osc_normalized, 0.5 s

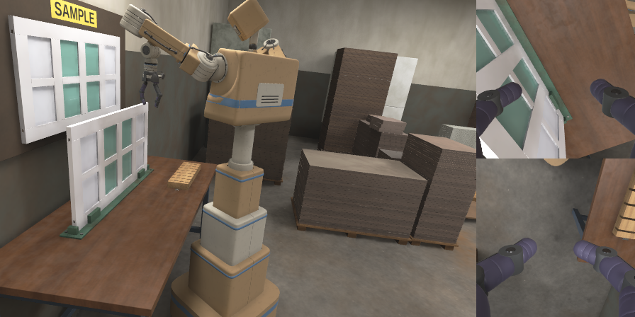R 284 -270 1145, -1 0 -100, 70 71 0, 32, tips 0 -25 146, 0 24 147. L 340 318 1227, 1 -2 -100, -97 -24 -1, 60, tips 0 39 146, 0 -38 147. Base. Camera -926 1109 1453, 62 -72 -30, -73 -67 11

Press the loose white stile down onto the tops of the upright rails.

done
